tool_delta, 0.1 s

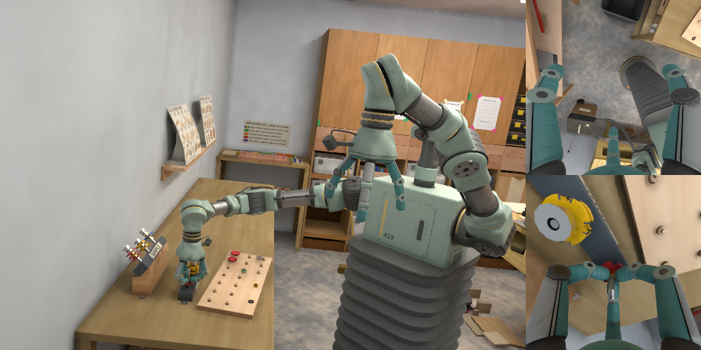R -179 660 1238, 0 100 0, 48 0 -87, 10, tips 0 -15 131, 10 6 130, -10 6 131. L 220 207 769, 0 100 0, -70 0 72, 142, tips 0 82 147, 71 -41 147, -71 -41 147. Base. Camera 711, 2 22 98, 99 -10 0

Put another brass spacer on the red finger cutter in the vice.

R500500500500500500490t500505498i494497496m506495496 L500500500 B500500500
